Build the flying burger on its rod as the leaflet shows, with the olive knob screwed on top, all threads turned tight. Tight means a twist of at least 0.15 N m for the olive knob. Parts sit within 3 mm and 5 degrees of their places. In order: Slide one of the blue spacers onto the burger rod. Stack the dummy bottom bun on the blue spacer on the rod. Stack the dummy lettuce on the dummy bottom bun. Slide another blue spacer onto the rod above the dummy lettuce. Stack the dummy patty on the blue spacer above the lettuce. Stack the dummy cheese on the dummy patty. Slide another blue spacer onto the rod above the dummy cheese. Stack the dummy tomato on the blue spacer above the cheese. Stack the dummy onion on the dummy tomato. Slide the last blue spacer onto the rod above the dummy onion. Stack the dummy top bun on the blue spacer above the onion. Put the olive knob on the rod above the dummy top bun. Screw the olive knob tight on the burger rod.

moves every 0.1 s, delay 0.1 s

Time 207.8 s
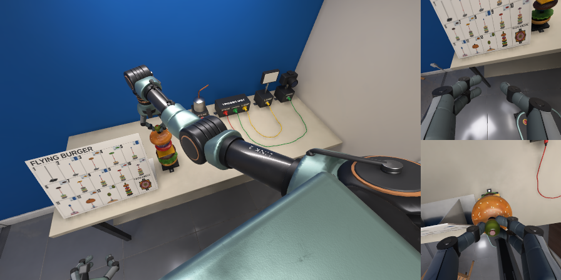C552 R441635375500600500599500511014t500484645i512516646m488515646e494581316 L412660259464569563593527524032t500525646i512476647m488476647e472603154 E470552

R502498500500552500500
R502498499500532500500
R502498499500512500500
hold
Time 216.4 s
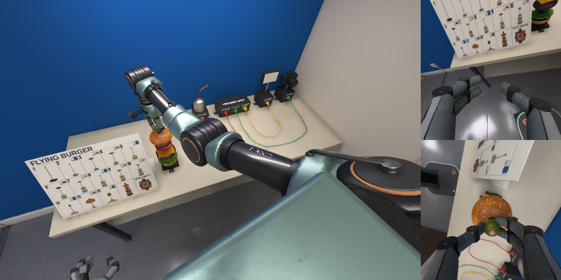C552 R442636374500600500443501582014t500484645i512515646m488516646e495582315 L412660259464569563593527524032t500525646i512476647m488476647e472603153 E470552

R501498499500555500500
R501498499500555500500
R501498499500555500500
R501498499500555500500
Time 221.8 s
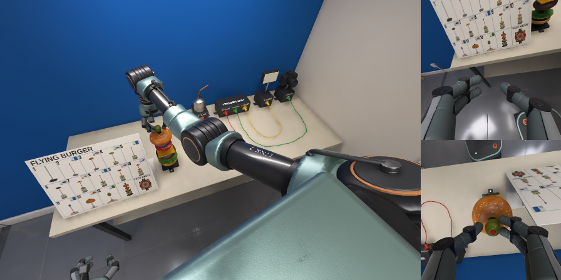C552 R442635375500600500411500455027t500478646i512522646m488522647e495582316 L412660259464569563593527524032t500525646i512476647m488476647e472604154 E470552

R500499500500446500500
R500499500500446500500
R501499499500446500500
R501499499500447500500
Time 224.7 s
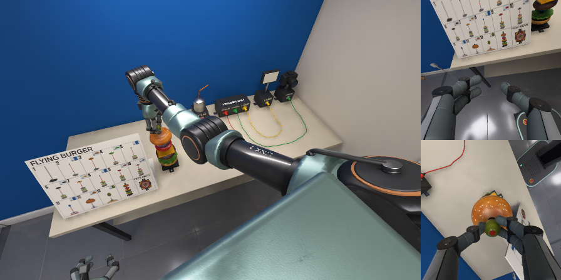C552 R441636375500600500479500402015t500484645i512515646m488517647e495581316 L412660259464569563593527524032t500525646i512476647m488476647e472603153 E470552

R502498498500551500500m500485494
R502498498500551500500t500518492i500487495
R501498498500550500500
R501498498500551500500m500484494
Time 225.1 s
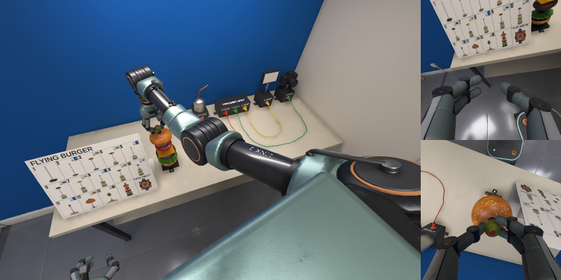C552 R442636375500600500418500443015t500484645i512515646m488517647e495582315 L412660259464569563593527524032t500525646i512476647m488476647e472603153 E470552

R501498498500552500500i500486495
R501498498500550500500t500519491i500486494
R501498498500551500500
R501498498501551500500t500520491i500485494m500483493
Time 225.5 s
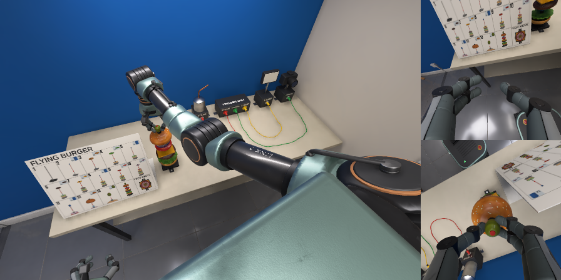C552 R442636374500600500401500515014t500484645i512515646m488517647e495582315 L412660259464569563593527524032t500525646i512476647m488476647e472603154 E470552

R501498499501550500500
R500498499500550500500m500483493
R500498499500551500500t500520490i500485493
R501498499500551500500
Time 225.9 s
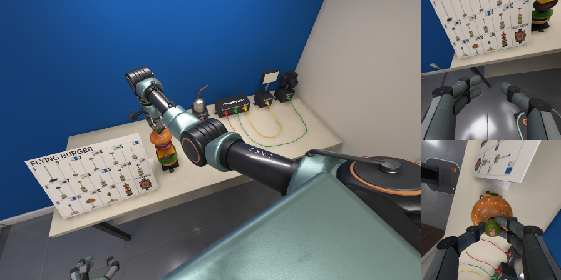C552 R441636374500600500437500578014t500485645i512515646m488516646e495582315 L412660259464569563593527524032t500525646i512476647m488476647e472603154 E470552

R501498499500551500500
R501498499500551500500
R501498500501551500500
R501497500501550500500
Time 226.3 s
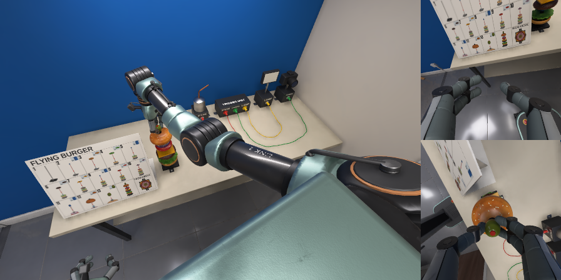C552 R441636374500600500508500600013t500485645i512515646m488516646e495582315 L412660259464569563593527524032t500525646i512476647m488476647e472603154 E470552

R501497500500547500500
R502497500500544500500
R502497499501539500500
R502497499501530500500
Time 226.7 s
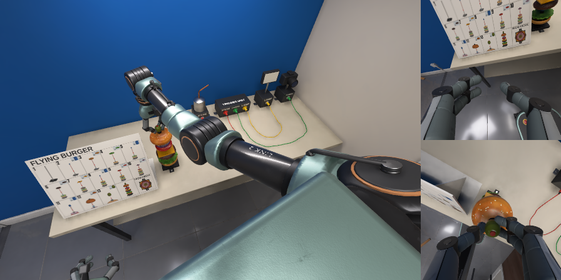C552 R441636374500600500568500573013t500485645i512514645m488517646e495581315 L412660259464569563593527524032t500525646i512476647m488476647e472603153 E470552

R503497499500515500500
hold
hold
Rt500515493i500490496m500486495
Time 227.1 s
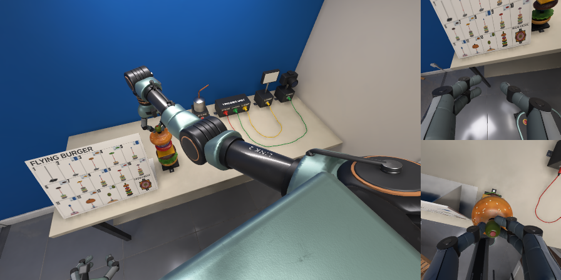C552 R441636374500600500580500559013t500485645i512514645m488517646e495581315 L413660258464569563593527524032t500525646i512476647m488476647e472603153 E470552

Rt500505498i500497499m500495499
Rt500499500i500501500m500501500
Rt500498500i500502500m500502500
Rt500498500i500504500m500503500
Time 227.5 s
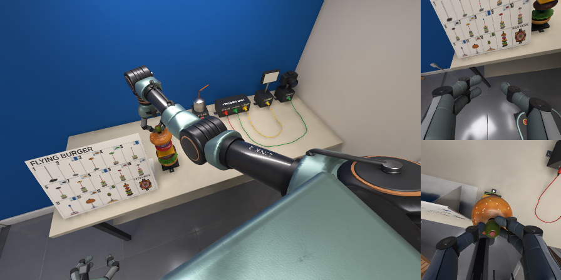C552 R441636374500600500581500559017t500482645i512515646m488518647e495581315 L412660258464569563593527524032t500525646i512476647m488476647e472603153 E470552

Rt500497500i500504500m500504500
Rt500490500i500512501m500509500
Rt500489500i500513501
Rt500493500i500508501
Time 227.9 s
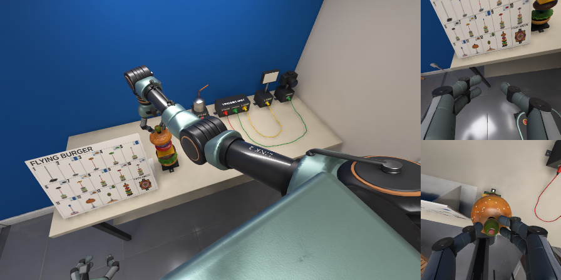C552 R441636374500600500581500559036t500473646i512525646m488526647e494581316 L412660259464569563593527524032t500525646i512476647m488476647e472603154 E470552

Rt500498500
R501498499
R501491498
R501483498i500499500
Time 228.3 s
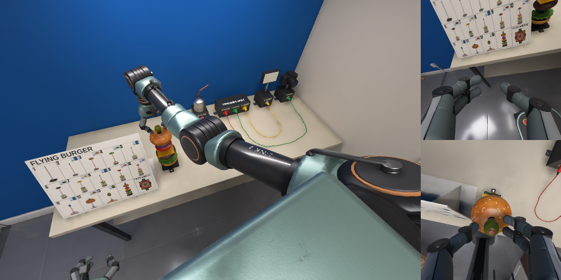C552 R441635374501600500581500559040t500471646i512529647m488528647e494581315 L412660259464569563593527524032t500525646i512476647m488476647e472604154 E470552

R501480499500500501500
R503481500501500502500
R511484502504500504500
R520486503506500506500
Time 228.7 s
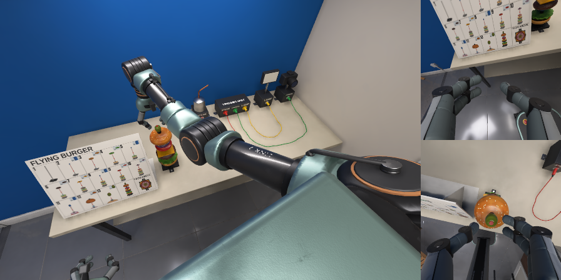C552 R441627375498600501581501559040t500471646i512528647m488528647e494581315 L412660259464569563593527524032t500525646i512476647m488476647e472603154 E470552

R530488505508500507500
R538490508510500509500
R542491509510500510500
R545491509511501511500
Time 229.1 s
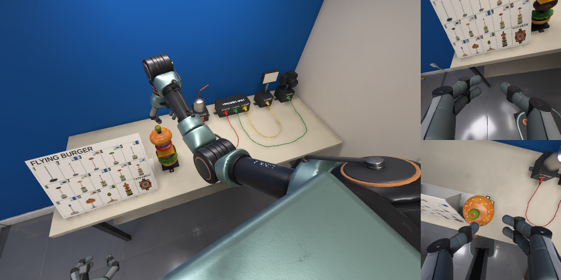C552 R454623378486598514581503559040t500471646i512528647m488528647e502596310 L412660259464569563593527524032t500525646i512476647m488476647e472604154 E470552

R544492508511501510500
R533494505508500508500
R520495503506499505500
R509496501
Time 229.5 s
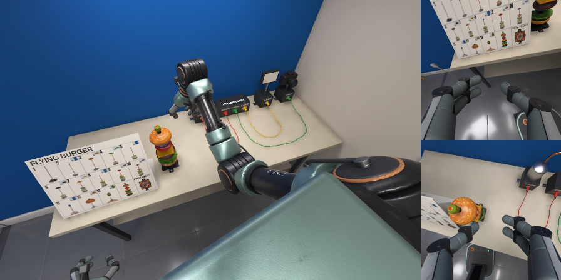C552 R470620381473592528580506559040t500471646i512528647m488528647e517609308 L412660259464569563593527524032t500525646i512476647m488476647e471604154 E470552

R502498499501500501500
hold
hold
L501499499
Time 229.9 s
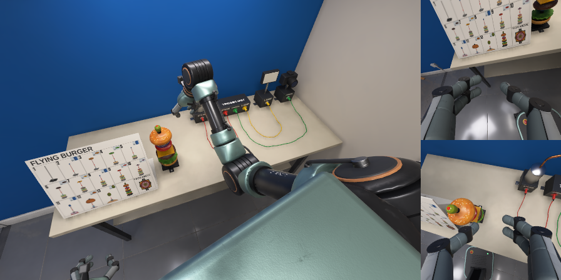C552 R471620382471591529580506560040t500471646i512528647m488528647e521611308 L412660259464569563593527524032t500525646i512476647m488476647e472604154 E470552

hold
hold
hold
hold
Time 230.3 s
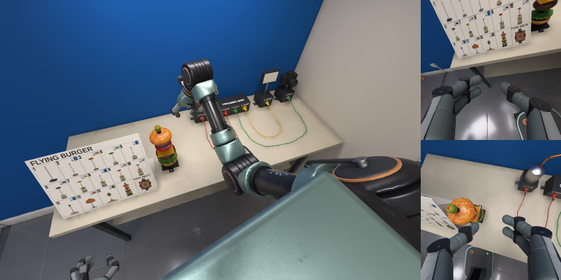C552 R471620382471591529580506560040t500471646i512528647m488528647e521611308 L412660259464569563593527524032t500525646i512476647m488476647e471604154 E470552

hold
hold
hold
hold
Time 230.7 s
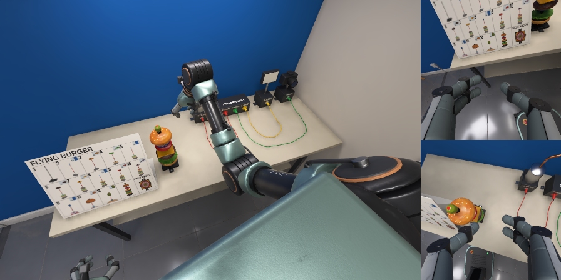C552 R471620382471591529580506560040t500471646i512528647m488528647e521611308 L412660259464569563593527524032t500525646i512476647m488476647e471604154 E470552

hold
hold
hold
hold
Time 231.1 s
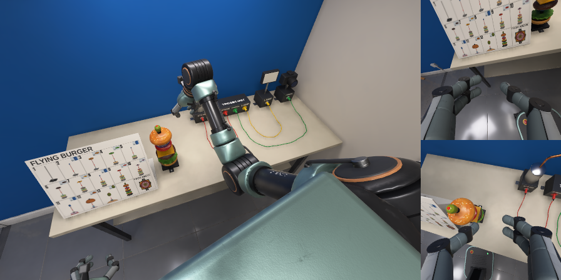C552 R471620382471591529580506560040t500471646i512528647m488528647e521611308 L412660259464569563593527524032t500525646i512476647m488476647e471604154 E470552

done
